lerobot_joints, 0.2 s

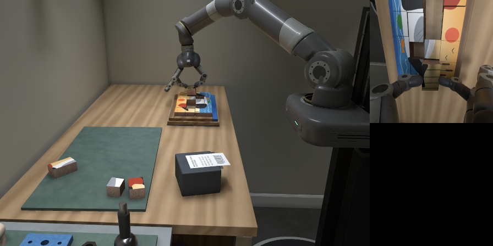R joints 46 56 -5 58 -24 83 -73, 509 -538 89, -10 0 -100, 100 0 -10, 33, tips 0 -31 158, 30 116 165, 0 26 160, -30 113 167. Torso joints 765. Base. Camera 457 1046 527, 5 -93 -37, -100 -5 0
{"j1.pos": 46.2, "j2.pos": 55.9, "j3.pos": -4.7, "j4.pos": 57.8, "j5.pos": -24.1, "j6.pos": 83.3, "j7.pos": -73.0, "grip.pos": 22, "thumb_x.pos": 0.0, "thumb_y.pos": -30.8, "thumb_z.pos": 157.8, "index_x.pos": 30.3, "index_y.pos": 115.9, "index_z.pos": 164.5, "middle_x.pos": 0.0, "middle_y.pos": 25.5, "middle_z.pos": 160.2, "ring_x.pos": -30.3, "ring_y.pos": 113.0, "ring_z.pos": 166.7, "t1.pos": 764.8, "forward.pos": 0.0, "left.pos": 0.0, "turn_left.pos": 0.0}

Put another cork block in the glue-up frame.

{"j1.pos": 46.3, "j2.pos": 56.0, "j3.pos": -4.5, "j4.pos": 58.4, "j5.pos": -23.6, "j6.pos": 82.1, "j7.pos": -72.6, "grip.pos": 19, "thumb_x.pos": 0.0, "thumb_y.pos": -29.7, "thumb_z.pos": 157.4, "index_x.pos": 30.3, "index_y.pos": 119.6, "index_z.pos": 161.3, "middle_x.pos": 0.0, "middle_y.pos": 23.6, "middle_z.pos": 159.1, "ring_x.pos": -30.3, "ring_y.pos": 118.4, "ring_z.pos": 161.7, "t1.pos": 764.8, "forward.pos": 0.0, "left.pos": 0.0, "turn_left.pos": 0.0}
